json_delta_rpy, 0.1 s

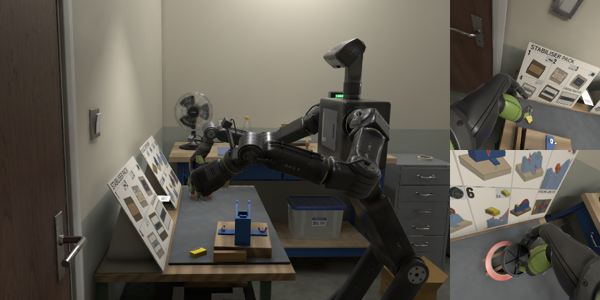R 578 -393 109, -14 19 -97, 60 -76 -24, 36, tips 15 20 124, 24 72 125, 6 71 125, -10 41 57, -22 41 51. L 588 369 254, 11 -78 -61, -93 -30 23, 8, tips 15 -30 124, 15 -63 125, 7 -44 74, -10 -40 66, -21 -39 59. Base. Camera 613 1512 556, -8 -98 -17, -100 8 2

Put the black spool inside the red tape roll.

{"right": {"position": {"x": -0.4, "y": 3.6, "z": -2.5}, "grip": 0.23}}
